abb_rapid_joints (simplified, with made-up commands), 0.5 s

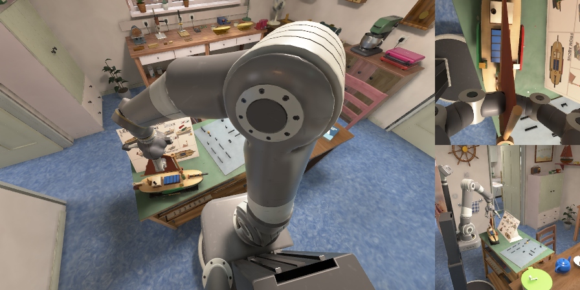R joints -21 7 27 119 -25 61 38, 372 313 307, 7 0 -100, 100 -2 7, 0, tips 0 -12 157, 30 95 176, 0 7 159, -30 95 177. Torso joints 832. Camera 11 142 871, 56 -12 -82, -20 -98 0
MoveAbsJ [-21.2,7.4,27.3,118.6,-24.6,61.2,37.9], v10, fine, tool0;
g_MoveTo 0.0;
Set_thumb [0.0,-12.1,157.1];
Set_index [30.3,94.6,176.4];
Set_middle [0.0,6.9,159.3];
Set_ring [-30.3,94.7,176.7];
Set_torso [832.4];

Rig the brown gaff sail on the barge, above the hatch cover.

MoveAbsJ [-21.6,9.3,27.1,119.7,-24.6,58.3,40.1], v40, fine, tool0;
Set_thumb [0.0,-5.2,153.1];
Set_index [30.3,94.5,176.4];
Set_middle [0.0,-5.2,151.7];
Set_ring [-30.3,94.6,176.7];
